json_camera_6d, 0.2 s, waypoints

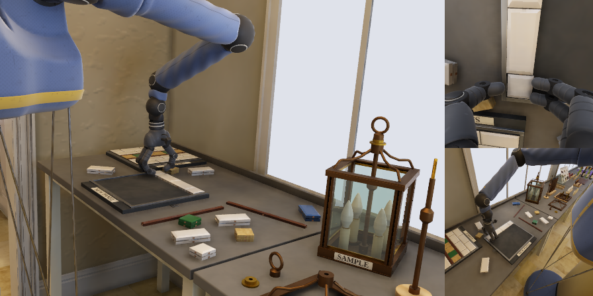R -254 95 1900, 0 96 26, -79 16 -60, 45, tips 0 -37 161, 15 31 159, -15 31 159. Base. Camera 553, 6 -97 -22
{"arm": {"position": [-0.254, 0.095, 1.900], "rotation": [0.619, 0.207, -0.757, -0.785, 0.164, -0.597], "gripper": 0.045, "thumb": [0.000, -0.037, 0.161], "index": [0.015, 0.031, 0.159], "middle": [-0.015, 0.031, 0.159]}, "base": [0.000, 0.000, 0.000]}

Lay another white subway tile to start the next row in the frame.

{"arm": {"position": [-0.253, 0.094, 1.901], "rotation": [0.618, 0.208, -0.758, -0.786, 0.164, -0.596], "gripper": 0.047, "thumb": [0.000, -0.036, 0.158], "index": [0.015, 0.034, 0.160], "middle": [-0.015, 0.034, 0.160]}, "base": [0.000, 0.000, 0.000]}
